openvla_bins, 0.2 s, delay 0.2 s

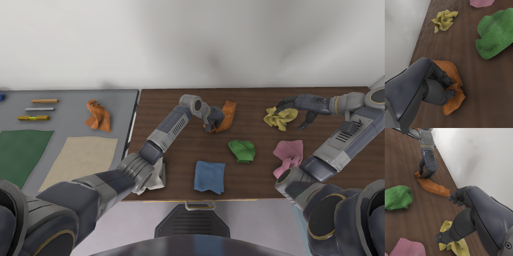R 368 -35 597, -11 44 89, -72 -65 24, 85, tips 15 -3 124, 21 97 125, 4 97 125, -13 97 122, -28 96 106. L 110 -9 774, 3 52 85, -92 35 -18, 1, tips 14 -34 124, 21 -51 126, 3 -49 126, -13 -47 121, -28 -49 109. Base. Head 0 57. Camera 1469, 0 -54 -84

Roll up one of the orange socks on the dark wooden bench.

128 128 128 128 128 128 226 128 128 128 128 128 128 128 128 128 128 128 128 128 128 128 128 126 125 131 134 124 0 128 128 128 128 128 128 128 128 128 128 128 128 128 128 128 128 128 128 128 128
